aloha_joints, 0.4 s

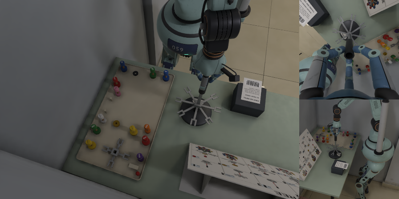R joints -21 9 122 -1 43 84, 360 139 1043, 1 2 -100, 47 -88 -1, 20, tips 0 -19 146, 16 9 146, -14 8 146. Torso joints 313. Base. Camera 775 122 1677, -41 -20 -89, -32 95 -7
[-0.361, 0.158, 2.135, -0.020, 0.758, 1.458, 0.14, 0.000, -0.019, 0.146, 0.016, 0.009, 0.146, -0.014, 0.008, 0.146, 0.313, 0.000, 0.000, 0.000]

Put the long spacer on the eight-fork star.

[-0.359, 0.213, 2.162, -0.021, 0.676, 1.458, 0.04, 0.000, -0.010, 0.142, 0.006, 0.002, 0.141, -0.004, 0.003, 0.141, 0.313, 0.000, 0.000, 0.000]
